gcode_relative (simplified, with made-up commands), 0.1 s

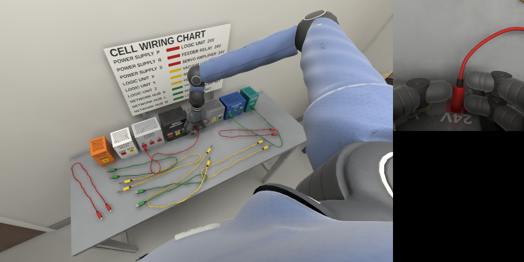R 681 -311 49, -1 1 -100, -5 100 1, 14, tips 0 -19 159, 15 17 160, -15 18 160. Base. Head -26 52. Camera 125 -41 827, 56 -27 -79, -44 -90 0

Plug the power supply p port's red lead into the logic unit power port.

G91 G1 X0.0 Y0.0 Z0.0 A0.0 B0.0 C0.0 S16.9
M100 (index) 0.0 -1.3 -0.1
